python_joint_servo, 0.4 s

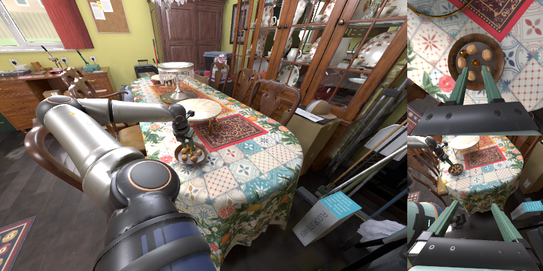R joints 82 36 -38 104 -71 88 3, 401 -50 348, 5 77 -64, 95 -24 -21, 80. L joints 67 124 -79 122 -99 63 47, 246 567 82, 23 24 -94, 67 -74 -2, 32. Torso joints 237. Camera 80 78 514, 37 73 -58, 89 -45 0
right.servo_j([1.426, 0.624, -0.667, 1.812, -1.231, 1.544, 0.054])
right.gripper.move(0.080)
left.servo_j([1.163, 2.157, -1.384, 2.132, -1.730, 1.093, 0.814])
left.gripper.move(0.032)
torso.move(0.237)

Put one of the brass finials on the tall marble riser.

left.servo_j([1.128, 2.082, -1.506, 2.063, -1.818, 0.950, 0.800])
